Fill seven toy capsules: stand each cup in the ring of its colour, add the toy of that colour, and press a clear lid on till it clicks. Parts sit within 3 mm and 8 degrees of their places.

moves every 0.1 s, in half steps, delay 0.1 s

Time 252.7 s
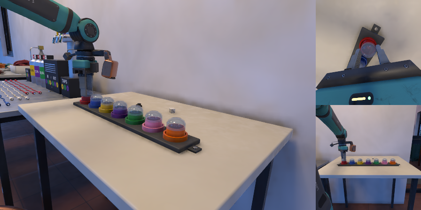C513 R432534436500600500510500600044

R498498499500500500509
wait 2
R499496497
R499482497
R499466497
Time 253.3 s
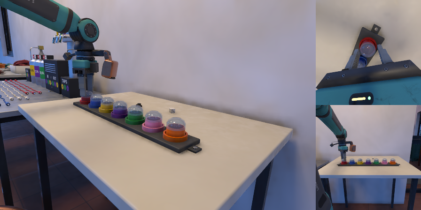C513 R432533436500600500510500600053

R498466499
R498476499
hold
hold
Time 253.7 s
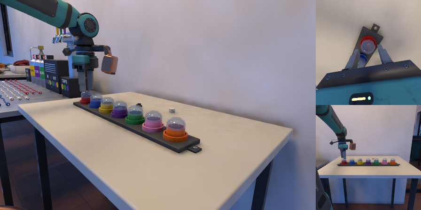C513 R432529436500600500510500600053

hold
R500498500500500500463
hold
hold
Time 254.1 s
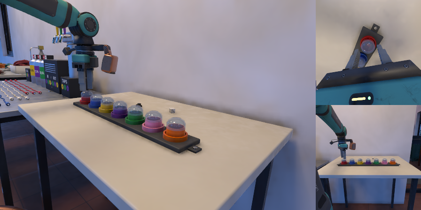C513 R432529436500600500510500600040

R499498497
R499500497
R499508497
R498516499
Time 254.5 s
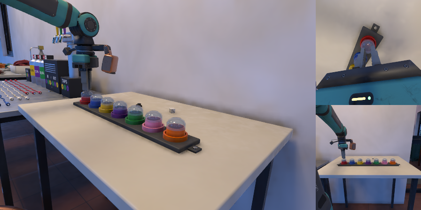C513 R433529436500600500510500600016

R498522499
R498524499
R498530499
R498532499
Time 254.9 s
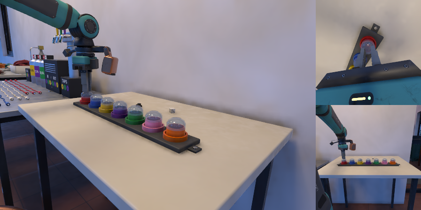C513 R433530436500600500510500600016

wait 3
R497506498
R498484496
R498466496
R498448492
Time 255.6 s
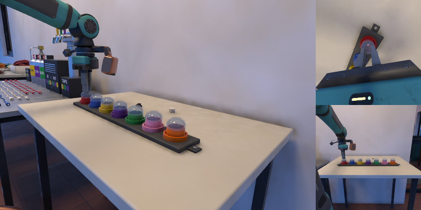C513 R432530436500600499510501600016

R499422483
R503402471501500498540
R507388454500500500540
R509386439500500500540
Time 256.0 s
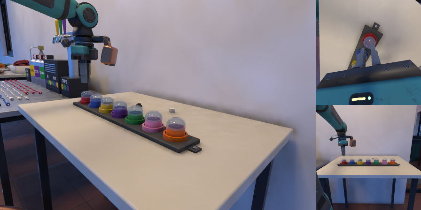C513 R433519434500600500510500600024

R511398433500500500534
R511416433
R509442446
R506460463
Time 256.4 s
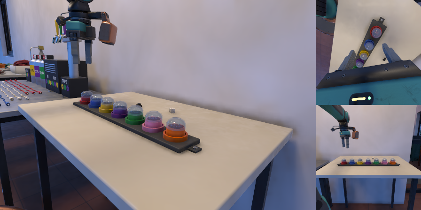C513 R435502424500600500510500600080

R502480479
hold
R499496494
hold
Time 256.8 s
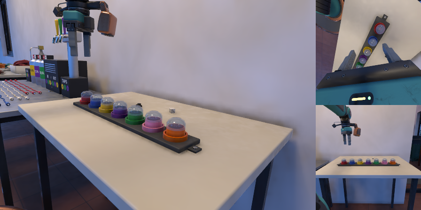C513 R435497419500600500510500600080

hold
hold
hold
hold
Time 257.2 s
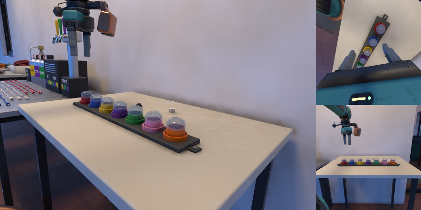C513 R435497419500600500510500600080

hold
hold
hold
hold
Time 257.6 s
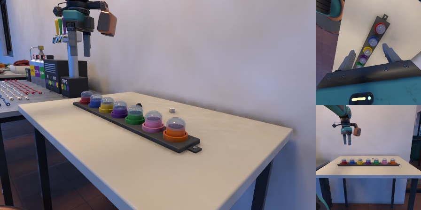C513 R435497419500600500510500600080

done
